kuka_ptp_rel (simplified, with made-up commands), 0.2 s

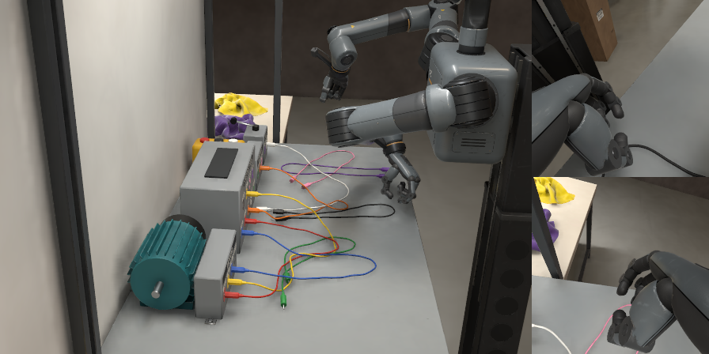R joints 103 121 -114 123 -115 82 -42, 409 -473 202, 36 5 -93, -29 -94 -17, 10, tips 17 28 107, 26 65 109, 6 44 75, -13 40 66. L joints 76 0 -97 89 -82 99 81, 192 -50 49, 27 28 -92, 83 -55 8, 9, tips 17 -28 107, 26 -65 109, 6 -43 75, -13 -40 66. Torso joints 728. Base. Camera 388 1640 847, 9 -91 -40, -99 -11 1

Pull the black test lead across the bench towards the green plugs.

R: PTP_REL {A1 -0.03, A2 -0.07, A3 -0.03, A4 -0.14, A5 0.02, A6 -0.08, A7 -0.06}
R: GRIP(9.8)
L: PTP_REL {A1 -0.14, A2 -1.12, A3 -0.11, A4 -1.28, A5 0.01, A6 -0.05, A7 -0.17}
L: GRIP(9.5)
